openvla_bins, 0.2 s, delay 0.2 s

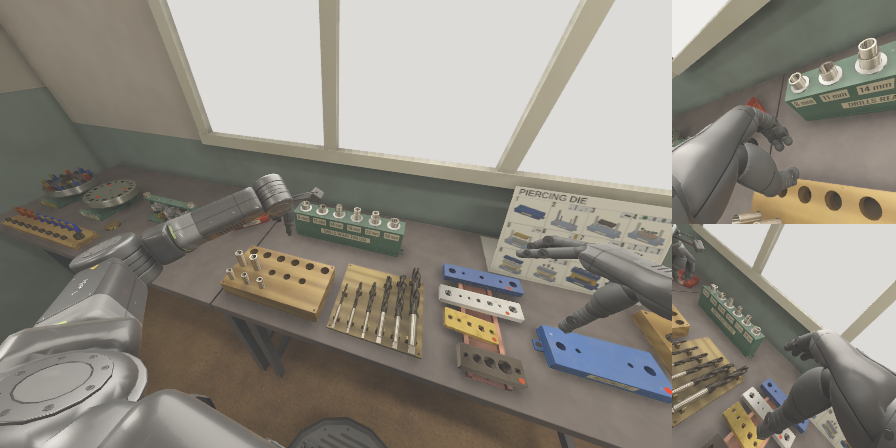R 337 101 360, -18 48 86, -14 -88 46, 96, tips 15 -12 123, 21 106 124, 4 106 125, -13 107 122, -28 104 102. L -148 10 709, 0 75 66, 21 65 -73, 29, tips 15 -25 124, 23 -69 126, 7 -69 125, -10 -41 66, -21 -39 59. Base. Head 21 41. Camera 626, 0 -76 -66

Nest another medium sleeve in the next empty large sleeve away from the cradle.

128 128 128 128 128 128 255 128 128 128 128 128 128 128 128 128 128 128 128 128 128 128 101 145 117 128 128 128 77 128 128 128 128 128 128 128 128 128 128 128 128 128 128 128 128 128 128 128 128
